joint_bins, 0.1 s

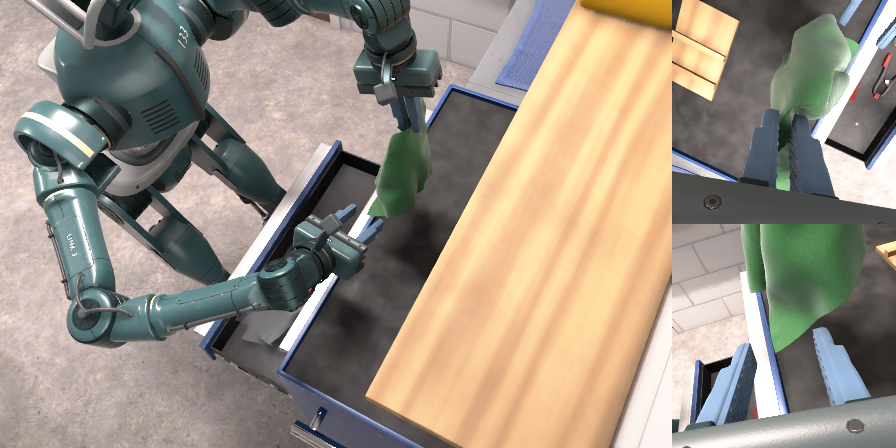R joints 78 42 -69 82 131 -57 -58, 558 -72 486, 11 91 -41, 99 -11 1, 45. L joints 120 -14 -96 9 105 -105 -56, 597 30 648, 21 -4 -98, -97 -17 -20, 10. Torso joints 358. Base. Camera 886 -516 1417, -34 38 -86, 86 49 -12

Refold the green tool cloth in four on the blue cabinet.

128 128 128 129 128 130 128 104 128 126 128 124 128 127 126 13 127 128 128 128
